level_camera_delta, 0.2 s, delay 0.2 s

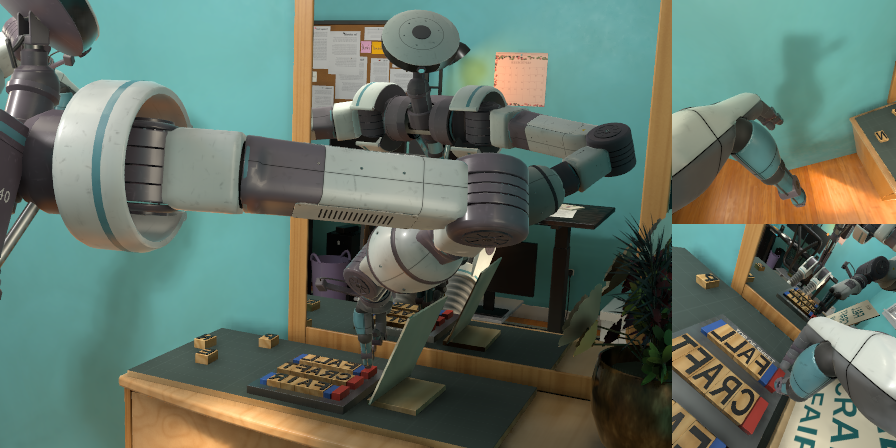R 88 573 1673, 2 100 6, 23 -6 97, 6, tips 21 39 153, 24 77 155, 9 54 93. L -597 164 1883, 0 100 0, -25 0 -97, 119, tips 22 14 152, 30 -130 154, 6 -130 154. Camera 649, 1 17 98, 100 -3 0

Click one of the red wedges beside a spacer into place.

R500517499500500500494t501508498i501492498m500501498 L500500500
